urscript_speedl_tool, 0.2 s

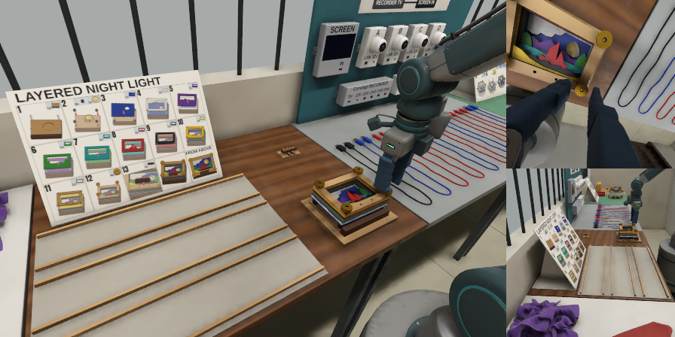R 350 395 527, 12 99 8, 79 -14 59, 33. Base. Camera 503, 3 59 81, 100 -5 0

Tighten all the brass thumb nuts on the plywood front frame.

speedl(in_tool([0.026, 0.008, -0.025, -0.02, 0.21, -1.42]), a=5)
rq_move(161)
set_base([0.000, 0.000, 0.00])
